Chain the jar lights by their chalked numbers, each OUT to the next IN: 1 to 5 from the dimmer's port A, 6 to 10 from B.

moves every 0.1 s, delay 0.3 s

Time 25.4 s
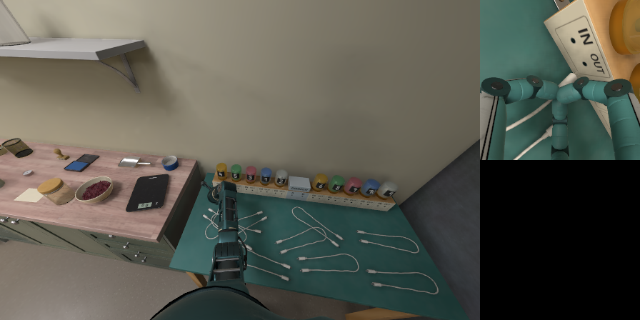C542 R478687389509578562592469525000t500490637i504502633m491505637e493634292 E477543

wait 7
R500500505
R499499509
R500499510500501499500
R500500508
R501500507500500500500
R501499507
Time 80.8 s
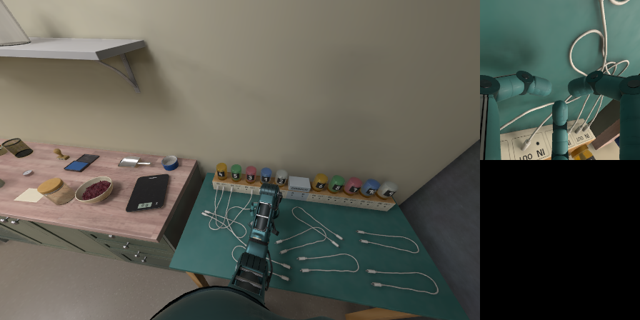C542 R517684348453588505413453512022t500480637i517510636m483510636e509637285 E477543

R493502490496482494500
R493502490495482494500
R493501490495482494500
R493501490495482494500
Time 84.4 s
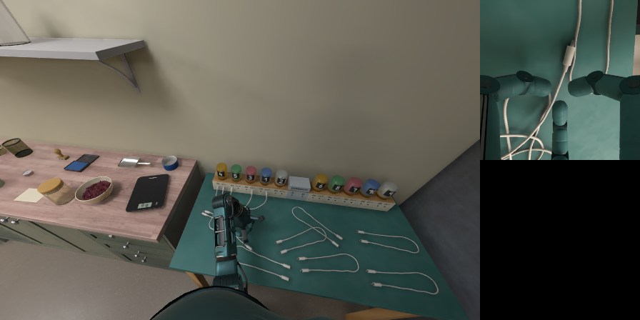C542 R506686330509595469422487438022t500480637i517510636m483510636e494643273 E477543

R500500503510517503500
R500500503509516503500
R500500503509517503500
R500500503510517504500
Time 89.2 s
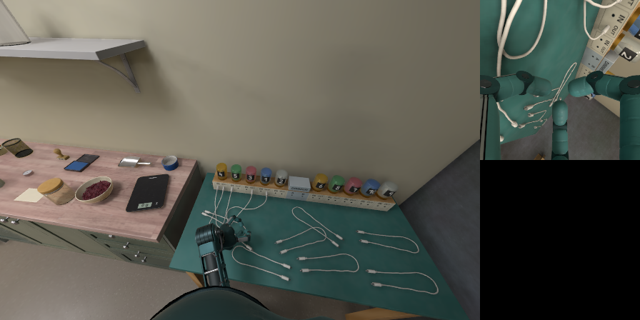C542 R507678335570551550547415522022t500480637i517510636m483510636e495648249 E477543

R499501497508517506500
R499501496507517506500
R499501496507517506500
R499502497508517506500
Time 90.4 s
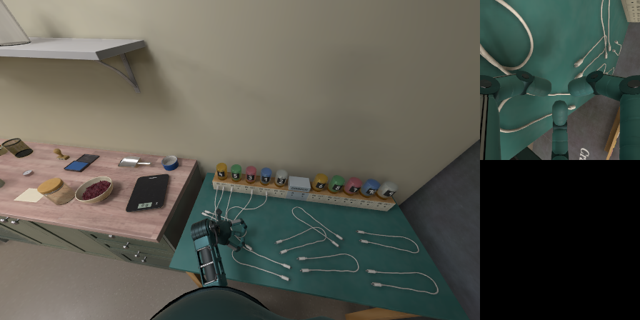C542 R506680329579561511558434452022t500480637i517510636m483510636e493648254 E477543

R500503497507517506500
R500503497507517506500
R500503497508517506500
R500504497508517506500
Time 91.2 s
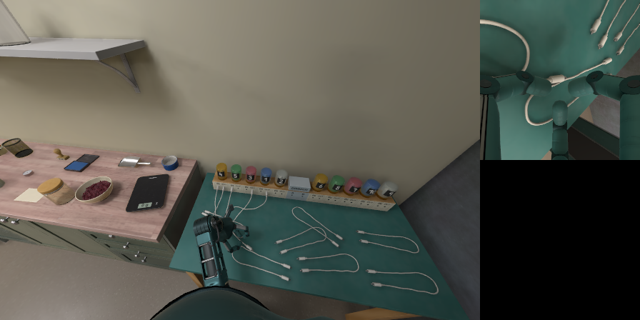C542 R505683326567574489533457416022t500480637i517510636m483510636e493648256 E477543

hold
hold
hold
R500501500502504501500
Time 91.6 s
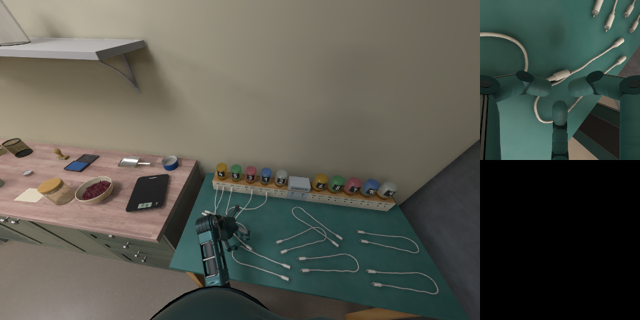C542 R505685325561578485522465409022t500480637i517510636m483510636e493648256 E477543

R500502499503508503500
R500502499504509503500
R500501500503507502500
hold
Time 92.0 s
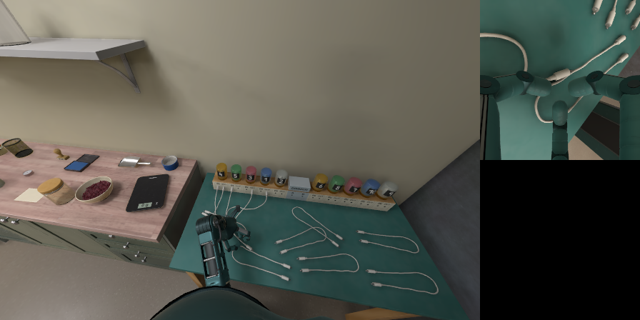C542 R505685325559579484518468407022t500480637i517510636m483510636e493648256 E477543

hold
hold
R500500500499497499500
R501499501498495498500
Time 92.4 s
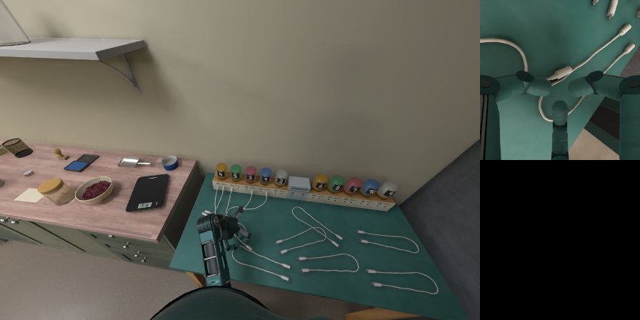C542 R505685325556581482512471405022t500480637i517510636m483510636e493647257 E477543

R501498501496491497500
R501497502494488496500
R501496503493485496500
R501496504493484495500
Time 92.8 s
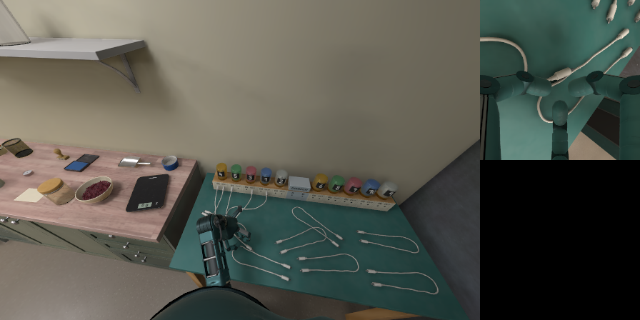C542 R505685326559579484518467407022t500480637i517510636m483510636e493647257 E477543

R502496503492483494500
R502497503492483494500
R502497503492483495500
R501497503492483495500
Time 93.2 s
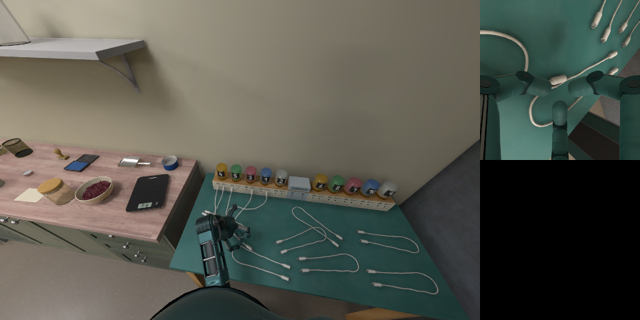C542 R506683327569572491538454419022t500480637i517510636m483510636e493647257 E477543

R501497504492483494500
R502496504492483494500
R502497504492483494500
R502497503492483494500
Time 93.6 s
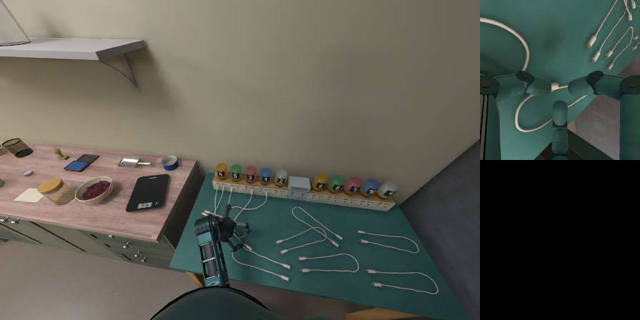C542 R507682329575566500550444434022t500480637i517510636m483510636e493648256 E477543

R501497503492483494500
R501497503492483495500
R501498504492483495500
R502498504492483494500
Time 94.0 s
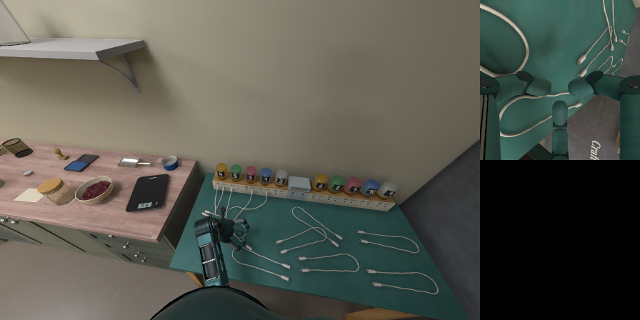C542 R508680331579560512558433455022t500480637i517510636m483510636e493648255 E477543

R502498504492483494500
R502498503492483495500
R501499503492483495500
R501499504493483494500
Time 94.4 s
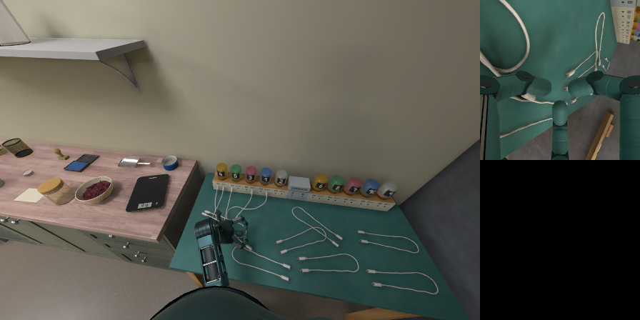C542 R508679333579556525561424478022t500480637i517510636m483510636e494648253 E477543

R502499504492483494500
R502499504492483494500
R501499503492483494500
R501499503492483495500
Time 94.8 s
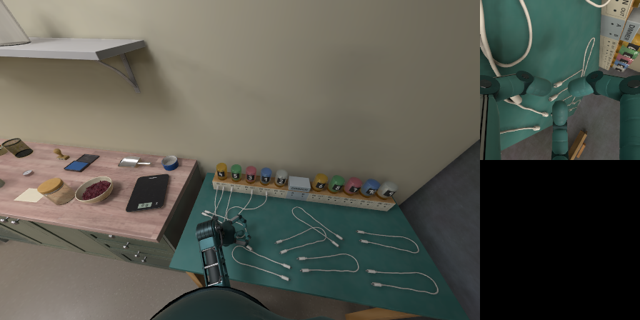C542 R509679335575554538557418502022t500480637i517510636m483510636e494648252 E477543

R501499503492483495500
R501500503492483494500
R501501503492483494500
R501501503492483495500
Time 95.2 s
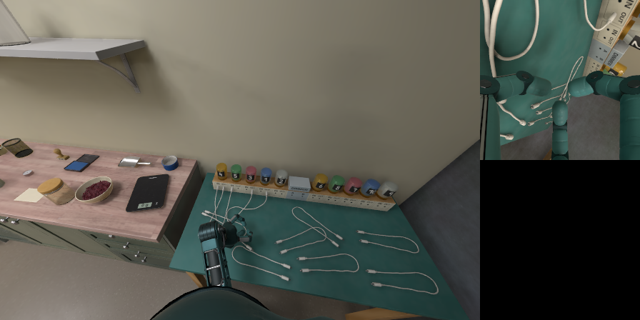C542 R509678336568553550547416525022t500480637i517510636m483510636e495648250 E477543

R500501502492483495500
R500501502492483495500
R500501503492482494500
R501502503492482494500
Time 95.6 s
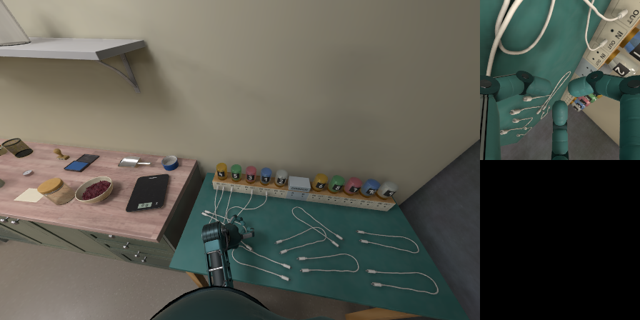C542 R509679337559555560532417545022t500480637i517510636m483510636e496648249 E477543

R501502502492483495500
R500502502492483495500
R500502501492483495500
R500503501492483495500
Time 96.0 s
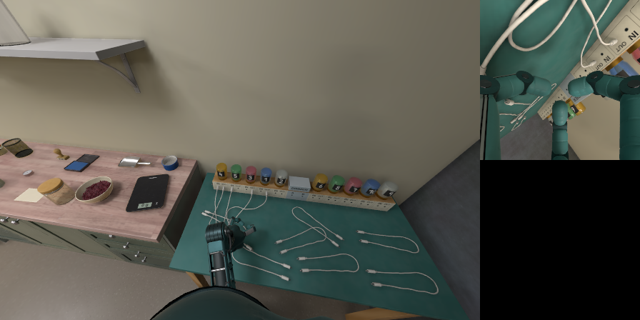C542 R509679339547558567512421560022t500480637i517510636m483510636e496648248 E477543

R500503501492483495500
R500503501492483495500
R500502501492483495500
R500502501492483495500
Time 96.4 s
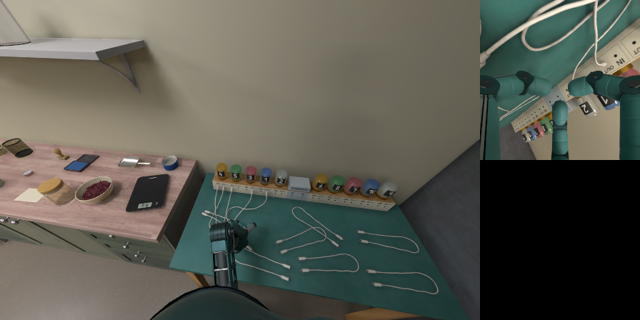C542 R509681339532564570487430570022t500480637i517510636m483510636e496648248 E477543

R499503500492483495500
R499503500491482496500
R500503500491482496500
R500503500492483495500
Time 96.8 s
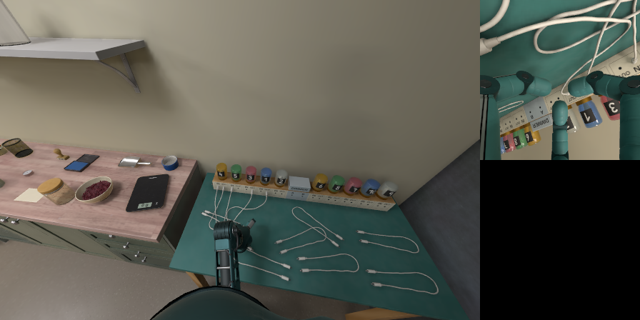C542 R508682340521569569468438572022t500480637i517510636m483510636e496648249 E477543

R500503499492483495500
R499503499491483496500
R500503499491483496500
R499502499491483496500
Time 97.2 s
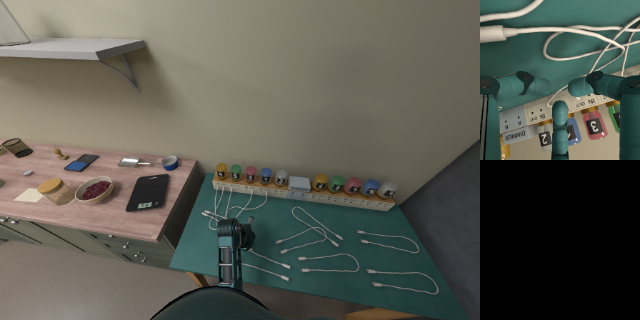C542 R508683339509576564446450568022t500480637i517510636m483510636e496648251 E477543

R499502498491483496500
R500502498491483496500
R500502498492483496500
R499502498491483496500
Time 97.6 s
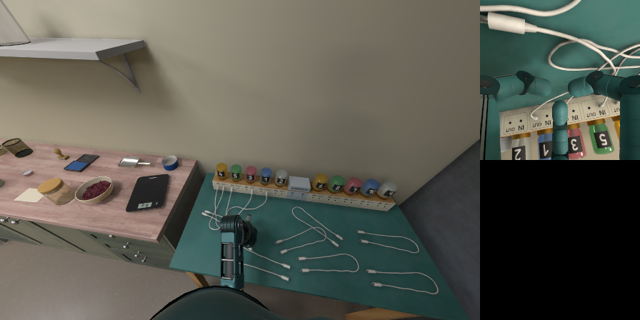C542 R507685338499584554428461558022t500480637i517510636m483510636e496648254 E477543

R499502498491483496500
R499501498491483496500
R500501497491483496500
R500501497491483496500
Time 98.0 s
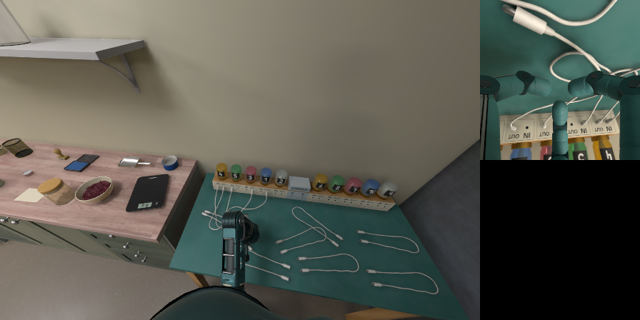C542 R507686337491591542414472542022t500480637i517510636m483510636e497647257 E477543

R499500497491482497500
R499500497491483497500
R500500497491483496500
R500500498491483496500
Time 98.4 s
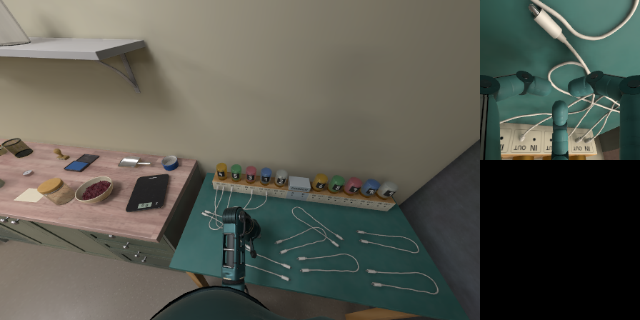C542 R506686335487596525404482519022t500480637i517510636m483510636e497647261 E477543

R499500498491483497500
R499500497490483497500
R499499496490483497500
R499500496491483497500
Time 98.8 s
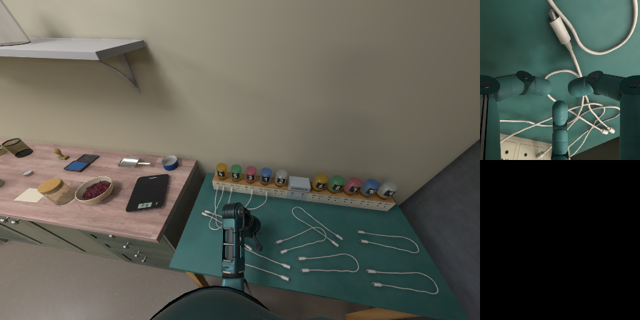C542 R506686334488599511401488500022t500480637i517510636m483510636e496646265 E477543

R499500497491483497500
R500499497491483496500
R500499497490483496500
R499500497490483497500
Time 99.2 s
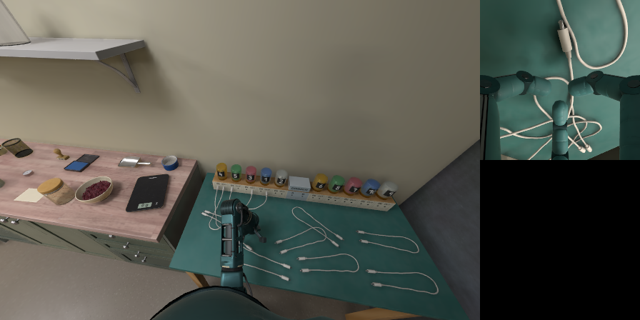C542 R506686332492599494403490477022t500480637i517510636m483510636e496645268 E477543

R499500497490483497500
R499499497491484497500
R499499497491484497500
R499499497490483497500
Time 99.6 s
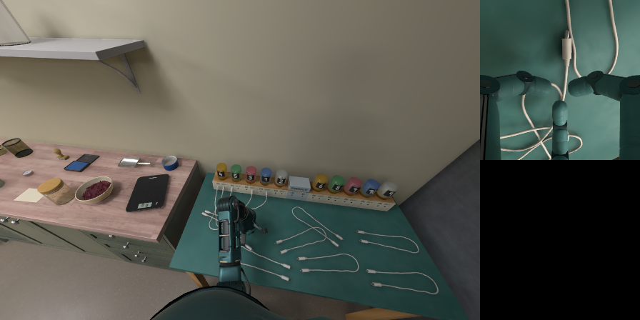C542 R506686330500598479411490455022t500480637i517510636m483510636e495644271 E477543

R500500498490483497500
R500500498490483497500
R499500498491483497500
R499500498491483497500
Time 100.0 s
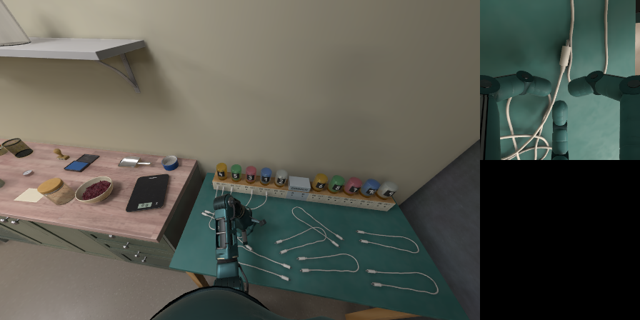C542 R506686329511594466424486437022t500480637i517510636m483510636e493643273 E477543

R500500498490484497500
R500500499491485498500
R500500500494490499500
hold
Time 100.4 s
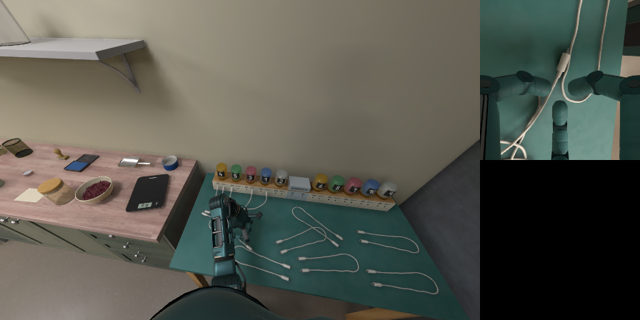C542 R506686328524587458441479422022t500480637i517510636m483510636e492643274 E477543

hold
hold
R499500499498496499500
R499501499495492498500
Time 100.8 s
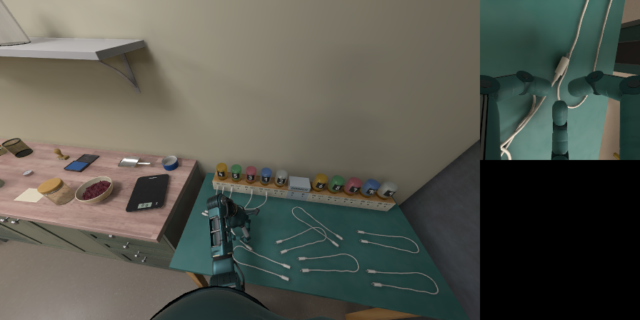C542 R507685328529585455448475419022t500480637i517510636m483510636e491643275 E477543

R499501499495491498500
R500500500496494499500
R500500500498497500500
hold
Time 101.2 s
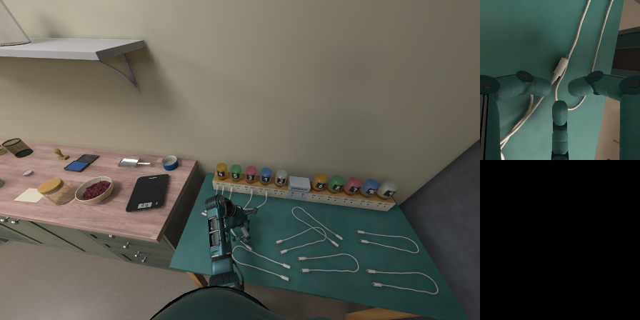C542 R506686327535582454454472416022t500480637i517510636m483510636e491643275 E477543

hold
R505506494
R509512488
R510515486
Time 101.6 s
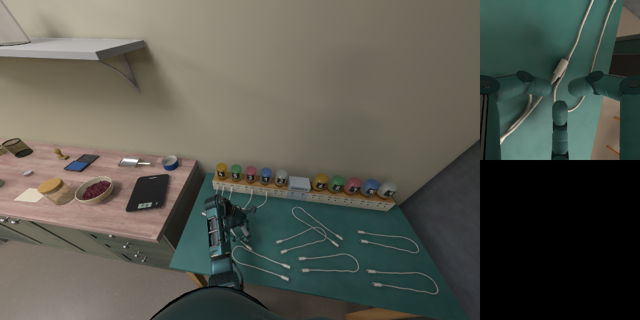C542 R506686327536581454456471415022t500480637i517510636m483510636e491643275 E477543

R508514489
R505512494
R502511498
R500511500
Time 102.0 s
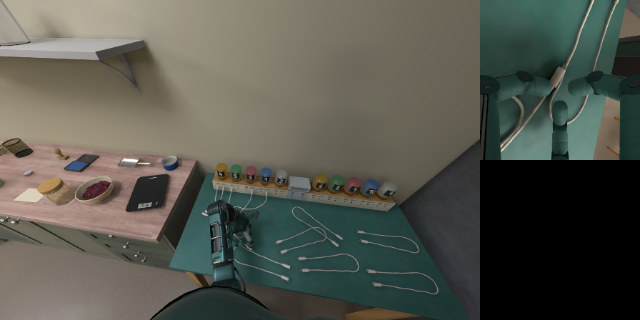C542 R510691323536581454456471415022t500480637i517510636m483510636e492645270 E477543

R500510500
R500507500
Rt500505500i496498500m503498501
hold
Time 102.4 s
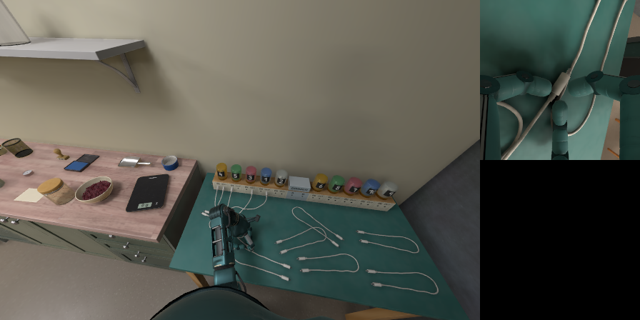C542 R511695322536581454456471415021t500481636i517510636m484509635e493645269 E477543

Rt500505500i496498500
R501505500499500499500t500504500i496498500m503499501
R502505499t500499500i496498500
Ri496498500m502499501
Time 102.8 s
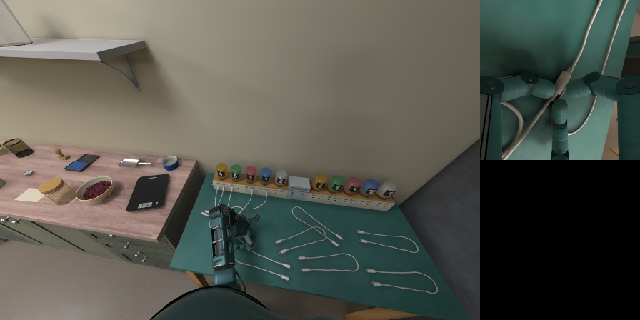C542 R510695323535582454457471415013t500486636i513508636m487508635e493645269 E477543

Rt500499500i499500500m499501501
Rt500504498i496498497m502499498
R502502499
R502496499
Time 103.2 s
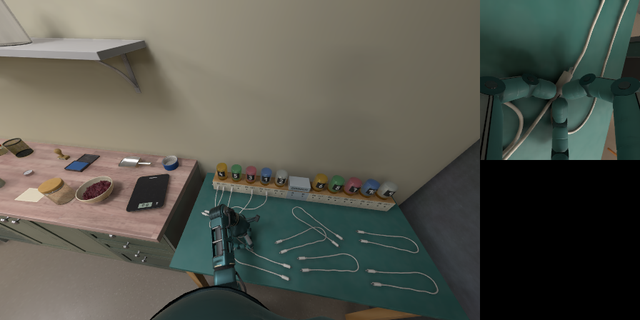C542 R510695323535582454457471415010t500486636i510506636m488507635e493645269 E477543

R502489499m503498499
R501484500t500502499
R500480500t500502499i498499499m503498499
R499476500t500503499i497499499m504498498
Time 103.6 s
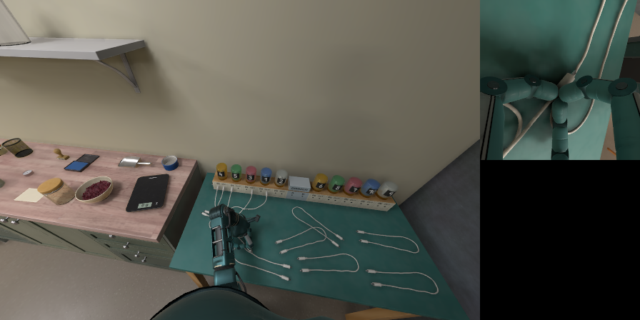C542 R510693322536581454457471415005t500489635i507504634m489506634e493645268 E477543

R500480500t500504498i497498498m505497497
R500490500t500505498i497498498
Ri496498497m506496496
Rt500506497i495497497m507496496
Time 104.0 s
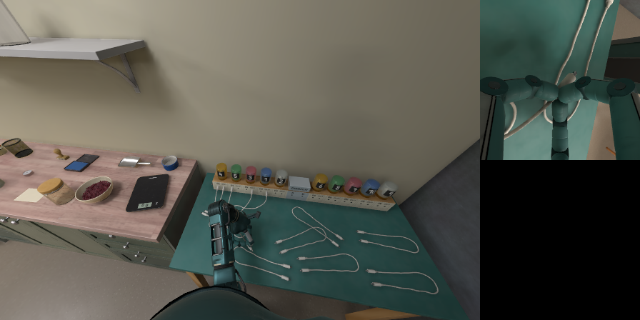C542 R510684322536581454457471415003t500489635i506503633m490506634e493645269 E477543

Rt500506496i494497496m508495494
R500500501500501500500t500507496i493496496m509495494
R502499503501504501500t500508495i493496495m510494493
R504499505502507502500i492495494m510494492
